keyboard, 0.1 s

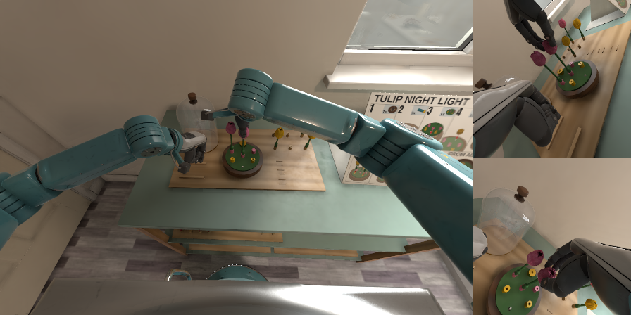R 21 371 378, 2 100 3, 9 -3 100, 19, tips 15 29 124, 24 63 125, 6 64 125. L -118 452 325, 0 100 0, -49 0 -87, 0, tips 21 -44 80, 18 -47 124, 6 -43 74. Base. Camera 548, 0 80 59, 100 0 0

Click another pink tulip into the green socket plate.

R> x14 thumb -2 -18 6 index 1 9 3 middle 0 8 4
